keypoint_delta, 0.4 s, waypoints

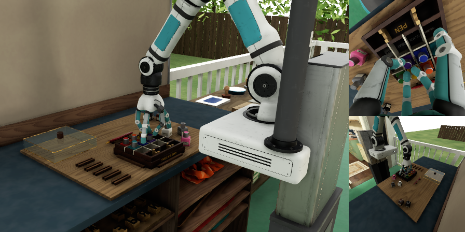R -74 469 1206, 0 100 1, -87 0 49, 22, tips 0 -20 147, 89 -29 145, 11 15 147, -11 15 147, -89 -29 145. Base. Camera 560, 1 32 95, 100 -4 0

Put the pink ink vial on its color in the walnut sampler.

R569487531512499501487500493t500496500i520494487m503504500r497504500l482494489 B500500500
